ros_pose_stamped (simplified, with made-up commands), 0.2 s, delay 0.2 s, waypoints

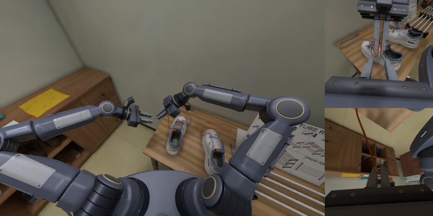R 412 20 1056, -17 71 -69, -97 -23 0, 8. L 401 69 1048, 18 -81 -56, -98 -22 0, 28. Base. Head 0 49. Camera 51 0 1538, 66 0 -75, 0 -100 0
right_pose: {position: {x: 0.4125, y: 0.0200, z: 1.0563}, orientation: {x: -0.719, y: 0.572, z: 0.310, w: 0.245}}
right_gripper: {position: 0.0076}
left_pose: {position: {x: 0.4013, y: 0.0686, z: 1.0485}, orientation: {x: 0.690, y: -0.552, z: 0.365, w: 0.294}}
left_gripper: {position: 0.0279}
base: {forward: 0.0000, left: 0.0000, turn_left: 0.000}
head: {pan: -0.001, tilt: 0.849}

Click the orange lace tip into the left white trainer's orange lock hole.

right_pose: {position: {x: 0.4045, y: 0.0060, z: 1.0503}, orientation: {x: -0.820, y: 0.502, z: 0.223, w: 0.159}}
right_gripper: {position: 0.0000}
left_pose: {position: {x: 0.4313, y: 0.0886, z: 1.0835}, orientation: {x: 0.657, y: -0.665, z: 0.269, w: 0.232}}
base: {forward: -0.0001, left: -0.0001, turn_left: 0.000}
head: {pan: 0.001, tilt: 0.849}
